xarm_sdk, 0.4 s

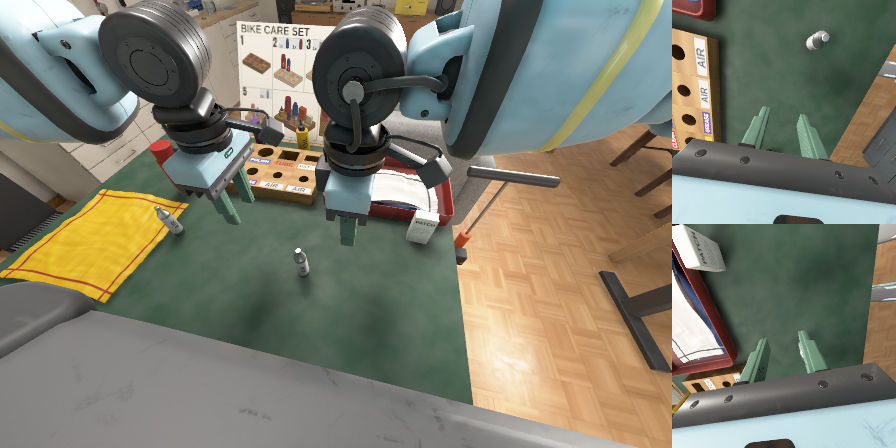R 409 38 140, 0 -1 -100, -100 -1 0, 41. L 410 225 139, -1 0 -100, -100 1 1, 39. Base. Head 12 52. Camera 197 16 415, 60 13 -79, 21 -98 0
right.set_servo_cartesian([409.4, 37.9, 139.7, 179.9, -0.3, -89.5])
right.set_gripper_position(318)
left.set_servo_cartesian([410.3, 225.0, 138.9, 179.7, -0.1, -90.8])
left.set_gripper_position(304)
base.move(0.0, 0.0, 0.0)
head.move(12.1, 52.1)

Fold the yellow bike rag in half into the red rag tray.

right.set_servo_cartesian([409.4, 37.9, 139.7, 180.0, -0.4, -89.6])
base.move(-16.1, 16.0, 0.0)
